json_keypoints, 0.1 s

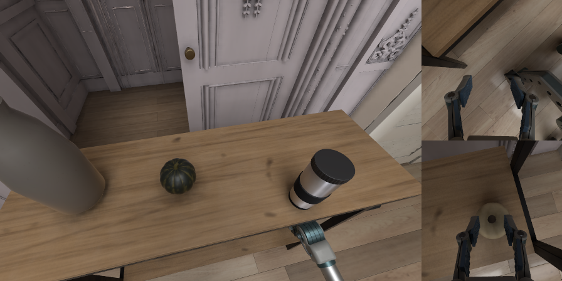R 687 -343 109, 56 -2 -83, 1 -100 3, 42. L 313 285 57, 37 -26 -89, -57 -82 1, 66. Base. Head 0 49. Camera 414 0 950, 65 0 -76, 0 -100 0
{"right": {"points": [620.2, -339.9, 208.7, 686.6, -311.8, 107.9, 687.0, -373.9, 110.0]}, "left": {"points": [268.6, 316.3, 164.2, 288.7, 249.7, 57.4, 337.1, 320.2, 56.8]}, "base": [0.0, 0.0, 0.000], "head": [0.000, 0.861]}

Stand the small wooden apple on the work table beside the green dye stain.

{"right": {"points": [629.6, -339.2, 191.9, 696.2, -311.7, 91.0, 696.6, -373.8, 93.5]}, "left": {"points": [268.4, 316.4, 164.3, 288.5, 249.8, 57.6, 336.8, 320.3, 56.9]}}
